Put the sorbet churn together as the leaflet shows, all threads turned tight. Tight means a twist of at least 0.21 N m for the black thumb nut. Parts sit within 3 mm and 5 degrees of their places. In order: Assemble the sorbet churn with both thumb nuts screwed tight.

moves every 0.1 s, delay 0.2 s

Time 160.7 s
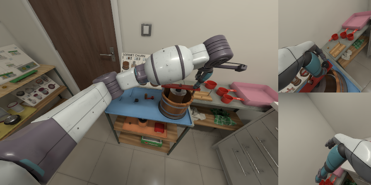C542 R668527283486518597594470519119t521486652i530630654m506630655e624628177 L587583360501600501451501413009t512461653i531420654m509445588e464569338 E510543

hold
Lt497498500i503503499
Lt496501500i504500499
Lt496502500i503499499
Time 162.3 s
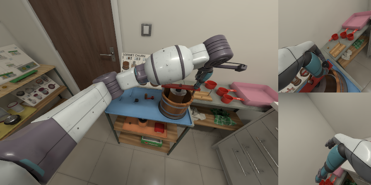C542 R668527283486518597594470519119t521486652i530630654m506630655e624628177 L587583360501600501451501413012t519464653i524418655m509445588e464569338 E510543

Lt498480496i505519495
Lt500479496i504520494
Lt502479497i502520495
Lt504480497
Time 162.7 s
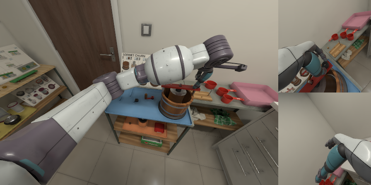C542 R668527283486518597594470519119t521486652i530630654m506630655e624628177 L587583360501600501451501413008t510461653i532421655m509445588e464569338 E510543

Lt497497500i503504500
Lt497500500i503501499
Lt496502500i504499499
Lt498503500i501497499
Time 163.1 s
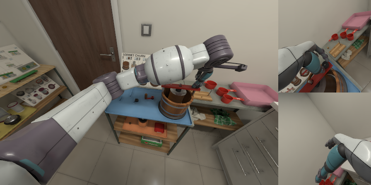C542 R668527283486518597594470519119t521486652i530630654m506630655e624628177 L587583360501600501451501413001t504456653i540425655m509445588e464569338 E510543

Lt505507500i495493500
Lt513509500i488491500
Lt517509500i484492500
Lt513504500i487498500
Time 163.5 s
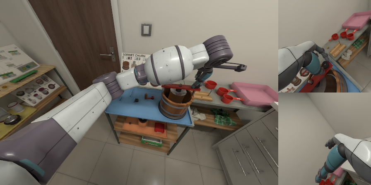C542 R668527283486518597594470519119t521486652i530630654m506630655e624628177 L587583360501600501451501413009t505461653i539420654m509445588e464569338 E510543

Lt508495499i494506499
Lt504486497i499515497
Lt503482496i502518496
Lt499483496i503518496
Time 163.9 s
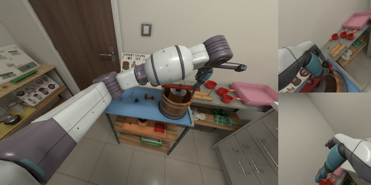C542 R668527283486518597594470519119t521486652i530630654m506630655e624628177 L587583360501600501451501413014t521465653i524417654m509445588e464569338 E510543

Lt498483496
Lt497482496i504518495
Lt498481496i505518495
Lt498480496i505519495
Lt500479496i504519495
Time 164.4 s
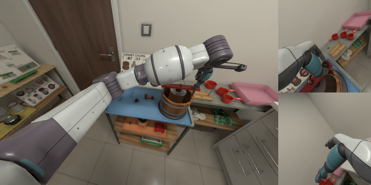C542 R668527283486518597594470519119t521486652i530630654m506630655e624628177 L587583360501600501451501413012t517464653i526418655m509445588e464569338 E510543

Lt501479497i502520495
Lt503480497i500520495
Lt505481497
Lt497498500i503503499
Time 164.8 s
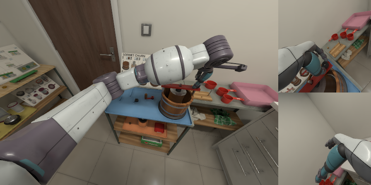C542 R668527283486518597594470519119t521486652i530630654m506630655e624628177 L587583360501600501451501413005t508459653i535422655m509445588e464569338 E510543

Lt496501500i505500499
Lt497502500i504498499
Lt502506500i498495500
Lt510509500i490491500
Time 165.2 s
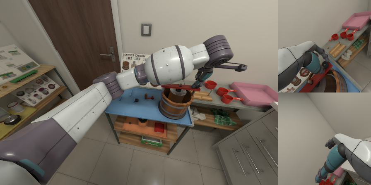C542 R668527283486518597594470519119t521486652i530630654m506630655e624628177 L587583360501600501451501413001t503456653i541425654m509445588e464569338 E510543

Lt516510500i484491500
Lt516507500i485494500
Lt510499499i491502499
Lt505489498i497511498
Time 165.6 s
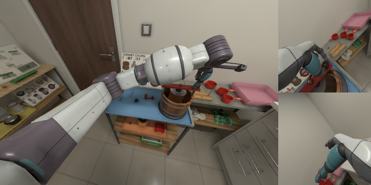C542 R668527283486518597594470519119t521486652i530630654m506630655e624628177 L587583360501600501451501413014t511464653i532416654m509445588e464569338 E510543

Lt503483496i501518496
Lt499483496i503518496
Lt498483496
Lt498483496i505518496
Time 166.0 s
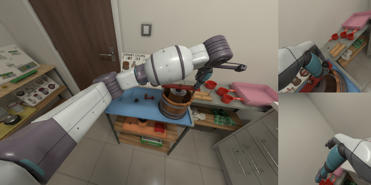C542 R668527283486518597594470519119t521486652i530630654m506630655e624628177 L587583360501600501451501413013t521464653i523417654m509445588e464569338 E510543

Lt498482496i505518495
Lt499481496i505519495
Lt499480496i504519494
Lt501479497i503519495
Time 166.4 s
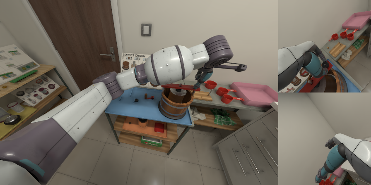C542 R668527283486518597594470519119t521486652i530630654m506630655e624628177 L587583360501600501451501413011t515463653i528419655m509445588e464569338 E510543

Lt502479497i501520495
Lt504480497
Lt497497500i502504500
Lt496501500i503500499
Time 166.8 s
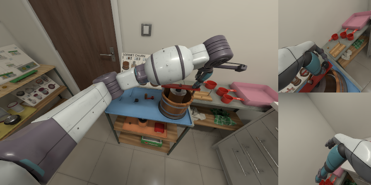C542 R668527283486518597594470519119t521486652i530630654m506630655e624628177 L587583360501600501451501413003t507458653i537424655m509445588e464569338 E510543

Lt496502500i504499499
Lt500504500i501497499
Lt507508500i494493500
Lt515510500i487491500
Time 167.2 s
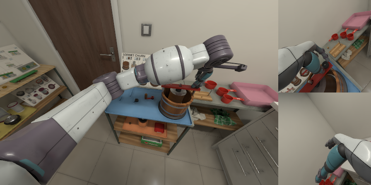C542 R668527283486518597594470519119t521486652i530630654m506630655e624628177 L587583360501600501451501413002t502457653i541425654m509445588e464569338 E510543

Lt517508500i484493500
Lt512502500i488499500
Lt507493499i495507499
Lt504485497i500515497
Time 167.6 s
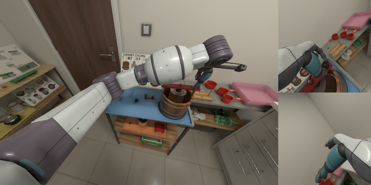C542 R668527283486518597594470519119t521486652i530630654m506630655e624628177 L587583360501600501451501413016t515466653i529416654m509445588e464569338 E510543

Lt503482496i502518496
Lt498483496i502518496
Li503518495
Lt497482496i505518495
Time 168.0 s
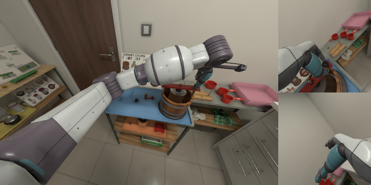C542 R668527283486518597594470519119t521486652i530630654m506630655e624628177 L587583360501600501451501413013t521464653i524418654m509445588e464569338 E510543

Lt498481496i506519495
Lt498480496i505519495
Lt500479496i504520495
Lt501479497i502520495
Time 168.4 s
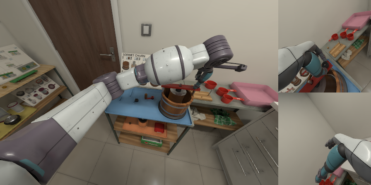C542 R668527283486518597594470519119t521486652i530630654m506630655e624628177 L587583360501600501451501413010t513462653i530419655m509445588e464569338 E510543

Lt503479497i500519495
Li497518494
Lt497499500i503501499
Lt496502500i504499499
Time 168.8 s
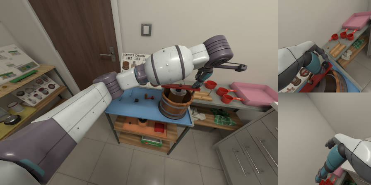C542 R668527283486518597594470519119t521486652i530630654m506630655e624628177 L587583360501600501451501413001t505456653i539425655m509445588e464569338 E510543

L499501501t498504500i503497500
Lt504507500i497494500
Lt512510500i489491500
Lt517509500i484492500
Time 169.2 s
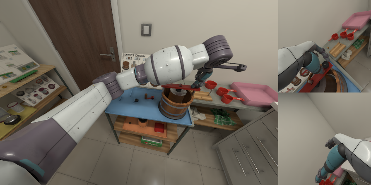C542 R668527283486518597594470519119t521486652i530630654m506630655e624628177 L587583360501600501451501413004t502458653i542424654m509445588e464569338 E510543

Lt514505500i485496500
Lt508497499i492504499
Lt504487498i498513498
Lt503482496i502518496
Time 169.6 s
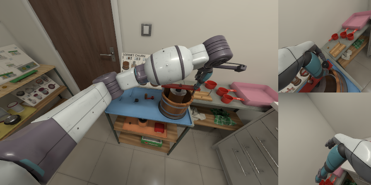C542 R668527283486518597594470519119t521486652i530630654m506630655e624628177 L587583360501600501451501413017t520467653i525415654m509445588e464569338 E510543

Lt499483496i503518496
hold
Lt497483495i504518495
Lt498482496i505518495
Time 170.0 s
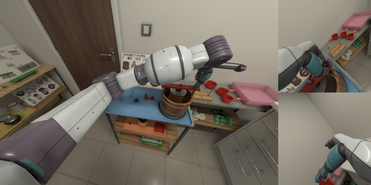C542 R668527283486518597594470519119t521486652i530630654m506630655e624628177 L587583360501600501451501413012t520464653i524418654m509445588e464569338 E510543

Lt498480496i506519495
Lt499480497i505519495
Lt500479497i502520495
Lt502480497i500520495
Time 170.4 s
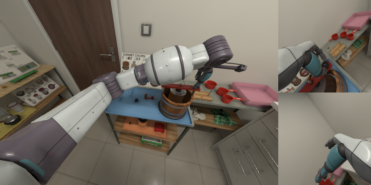C542 R668527283486518597594470519119t521486652i530630654m506630655e624628177 L587583360501600501451501413009t512461653i532420655m509445588e464569338 E510543

Lt504481497
Lt497498500i503504499
Lt496501500i504500499
Lt497502500i504499499
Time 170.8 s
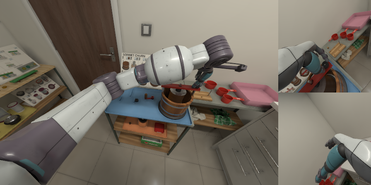C542 R668527283486518597594470519119t521486652i530630654m506630655e624628177 L587583360501600501451501413000t504455653i539425655m509445588e464569338 E510543

Lt501505500i499496500
Lt509509500i492492500
Lt515510500i485491500
Lt516508500i484493500
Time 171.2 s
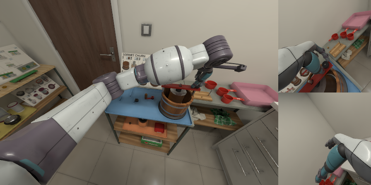C542 R668527283486518597594470519119t521486652i530630654m506630655e624628177 L587583360501600501451501413005t503459653i541422654m509445588e464569338 E510543

Lt511501499i490500499
Lt506491498i496510498
Lt503483497i500517497
Lt499483496i502519496
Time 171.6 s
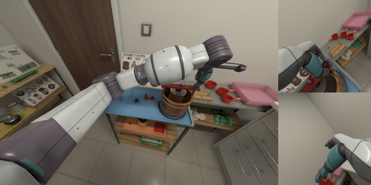C542 R668527283486518597594470519119t521486652i530630654m506630655e624628177 L587583360501600501451501413016t520466652i524415654m509445588e464569338 E510543

Li503518496
Lt498483496i504518495
Lt498482496i505518495
Lt498481496i506519495
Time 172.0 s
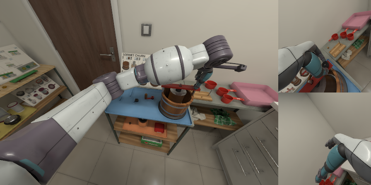C542 R668527283486518597594470519119t521486652i530630654m506630655e624628177 L587583360501600501451501413012t519464653i524418655m509445588e464569338 E510543

Lt498480496i505519495
Lt500479496i504520494
Lt502479497i502520495
Lt504480497i500520494
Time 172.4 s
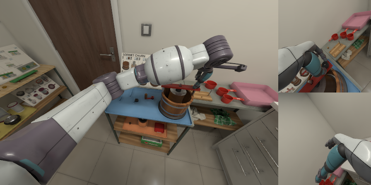C542 R668527283486518597594470519119t521486652i530630654m506630655e624628177 L587583360501600501451501413008t510460653i532420655m509445588e464569338 E510543

Lt497497500i503504499
Lt497500500i503501499
Lt495502500i503499500
Lt498503500i501498500
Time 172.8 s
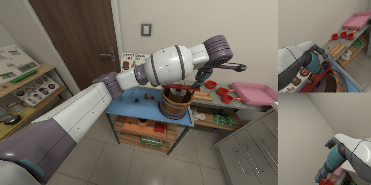C542 R668527283486518597594470519119t521486652i530630654m506630655e624628177 L587583360501600501451501413001t504456653i540425654m509445588e464569338 E510543

Lt505507500i495494500
Lt513510500i487491500
Lt517509500i483492500
Lt514504500i487497500
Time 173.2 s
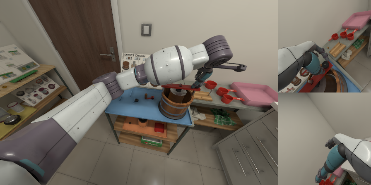C542 R668527283486518597594470519119t521486652i530630654m506630655e624628177 L587583360501600501451501413008t505461653i539420654m509445588e464569338 E510543

Lt508495499i494506499
Lt504486497i500514497
Lt503482496i502518496
Lt499483496i503518496
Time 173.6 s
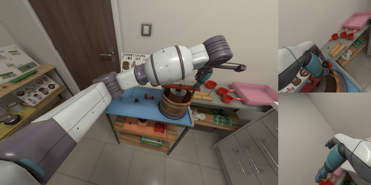C542 R668527283486518597594470519119t521486652i530630654m506630655e624628177 L587583360501600501451501413014t521465653i523417654m509445588e464569338 E510543

Lt498483496
Lt497483496i504518495
Lt498482496i505519495
Lt498480496i505519495
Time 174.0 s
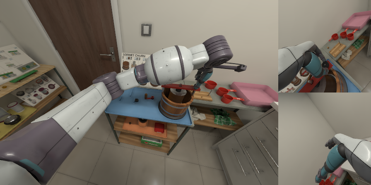C542 R668527283486518597594470519119t521486652i530630654m506630655e624628177 L587583360501600501451501413012t518464653i525418655m509445588e464569338 E510543

Lt499480496i504520494
Lt501479497i503520495
Lt503479497i501520494
Li498519494
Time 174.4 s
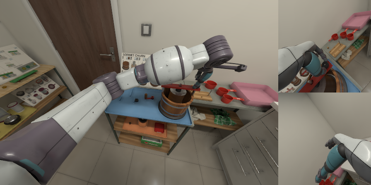C542 R668527283486518597594470519119t521486652i530630654m506630655e624628177 L587583360501600501451501413006t509460653i534421655m509445588e464569338 E510543

Lt497498500i503503499
Lt495502500i504500500
Lt496503500i503499500
Lt502506500i498495500
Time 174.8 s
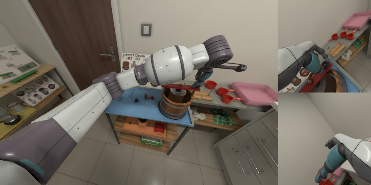C542 R668527283486518597594470519119t521486652i530630654m506630655e624628177 L587583360501600501451501413001t504456653i541425654m509445588e464569338 E510543

Lt510509500i490491500
Lt516510500i484491500
Lt516507500i485494500
Lt510499499i491502499
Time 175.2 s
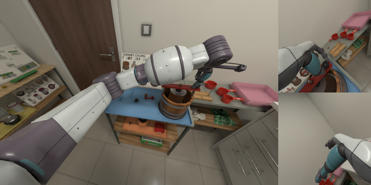C542 R668527283486518597594470519119t521486652i530630654m506630655e624628177 L587583360501600501451501413011t508463653i536418655m509445588e464569338 E510543

Lt505489498i497511498
Lt503483496i501518496
Lt499483496i503518496
Lt498483496
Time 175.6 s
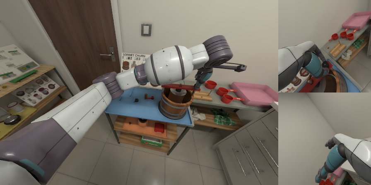C542 R668527283486518597594470519119t521486652i530630654m506630655e624628177 L587583360501600501451501413013t521464652i523417654m509445588e464569338 E510543

Lt498483496i504518495
Lt498482496i504518495
Lt498481496i505519495
Lt499480496i505520494
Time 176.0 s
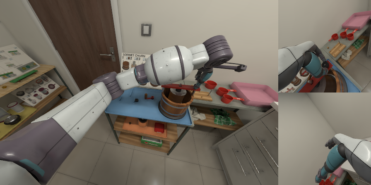C542 R668527283486518597594470519119t521486652i530630654m506630655e624628177 L587583360501600501451501413012t517463653i526418655m509445588e464569338 E510543

Lt500479497i503520495
Lt502480497i501520495
Lt504480497
Lt497497500i503504499
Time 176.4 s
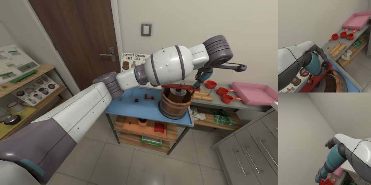C542 R668527283486518597594470519119t521486652i530630654m506630655e624628177 L587583360501600501451501413005t508458653i535422655m509445588e464569338 E510543

Lt496500500i504501499
Lt496502500i505500499
Lt500504500i501497500
Lt507508500i494493500
